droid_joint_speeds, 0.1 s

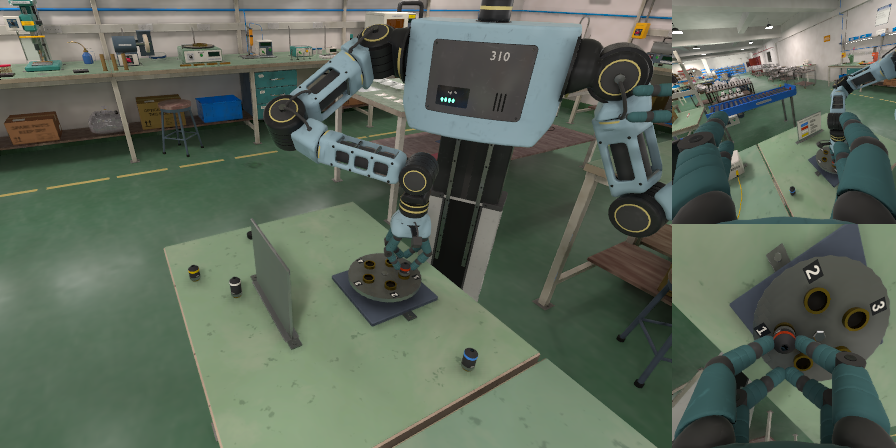R joints 60 30 -100 120 -121 85 -22, 268 -55 79, -8 -4 -100, 45 -89 0, 18, tips 19 -16 130, 19 18 131, -19 7 127, -19 -5 127. L joints -1 22 61 135 -57 99 -128, 310 290 476, 49 -87 -7, -87 -47 -16, 112, tips 19 66 131, 19 -66 131, -19 -66 131, -19 66 131. Torso joints 794. Base. Camera 975 134 596, -76 -40 -51, -47 88 2

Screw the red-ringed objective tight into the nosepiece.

[-0.39, 0.02, 0.36, -0.01, -0.20, 0.07, 2.00, 0.97, 0.000, 0.000, 0.000, 0.000, 0.000, 0.000, 0.000, 0.000, 0.000, 0.000, 0.000, 0.000, 0.00, 0.00, 0.00, 0.00, 0.00, 0.00, 0.00, 0.00, 0.000, 0.000, 0.000, 0.000, 0.000, 0.000, 0.000, 0.000, 0.000, 0.000, 0.000, 0.000, 0.000, 0.000, 0.000, 0.00]
